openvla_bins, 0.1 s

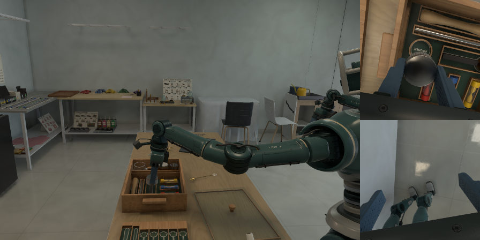R 799 50 1508, -23 91 35, 90 6 44, 110. L -108 227 1029, -20 95 24, -8 -26 96, 43. Base. Camera 1577, 2 -97 -25

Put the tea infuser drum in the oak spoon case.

128 128 128 128 128 128 255 127 130 129 128 128 128 81 128 128 128
